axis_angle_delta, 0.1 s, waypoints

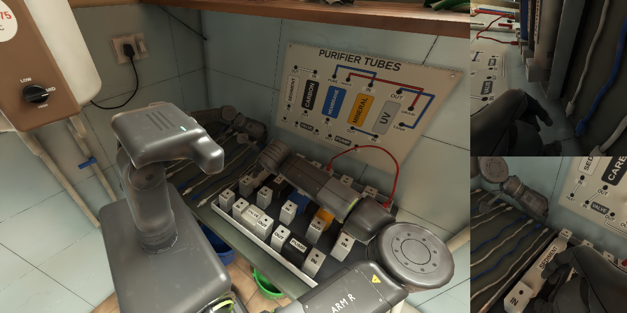R 397 143 1049, -15 31 -94, 90 44 0, 30, tips 15 24 124, 24 69 125, 6 70 125, -10 40 66, -21 39 59. L 619 378 967, 69 15 -70, -21 98 0, 13, tips 15 -27 124, 15 -67 125, 6 -44 74, -10 -40 66, -21 -39 59. Base. Camera 28 -249 1569, 43 63 -65, 82 -57 0

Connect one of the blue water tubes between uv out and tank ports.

right position: 0.0 0.1 0.0; rotation: -0.19 0.57 -0.80 0.4; gripper: 3.1; thumb: 0.0 0.0 0.0; index: 0.1 0.1 0.0; middle: -0.1 0.1 0.0; ring: 0.0 0.0 0.0; little: 0.0 0.0 0.0
left position: -0.1 0.2 -4.4; rotation: 0.24 -0.97 0.00 10.1; gripper: 1.3; thumb: 0.0 0.0 0.0; index: 0.0 0.0 0.0; middle: 0.0 0.0 0.0; ring: 0.0 -0.1 0.0; little: -0.1 0.0 -0.1
base: 0.0 0.1 0.0
